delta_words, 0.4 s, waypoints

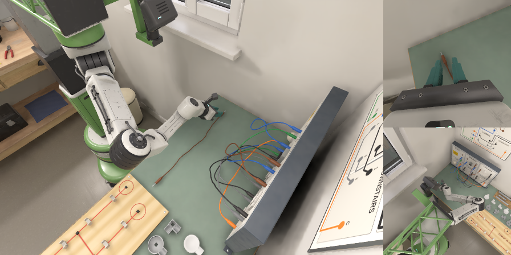R 119 758 639, 64 64 42, 56 -1 -83, 26. Base. Camera 1691, -2 81 58, 100 2 0

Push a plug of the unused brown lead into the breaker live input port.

R right 1 down 22 away 12 ccw 6 B500500500
